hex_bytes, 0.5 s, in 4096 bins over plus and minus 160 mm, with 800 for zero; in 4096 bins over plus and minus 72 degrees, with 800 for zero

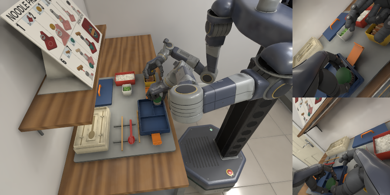R 15 605 761, 9 26 -96, -100 0 -9, 64, tips 15 7 125, 24 86 125, 7 86 125, -10 40 66, -21 39 60. L 26 669 646, 0 100 0, 99 0 -16, 39, tips 15 -20 124, 24 -74 125, 6 -74 125, -10 -42 56, -22 -42 51. Base. Camera 1534, -4 72 70, 100 5 0

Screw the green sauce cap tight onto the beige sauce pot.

8008008008008008005568008008008008008008008008008008008008008008008037F7806802801A07C00800800800800800800800800800800800800800800800800800800
